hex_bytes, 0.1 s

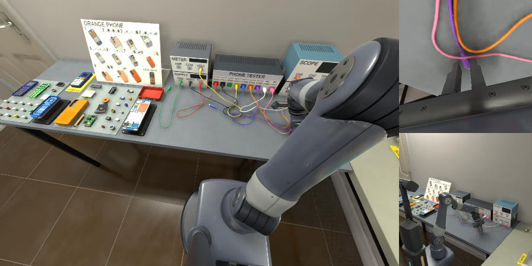R 443 512 346, 40 91 -14, 33 0 95, 17. Base. Camera 1355, 0 84 54, 100 0 0

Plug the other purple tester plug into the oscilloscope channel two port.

8087FF80E800800800D75800800800
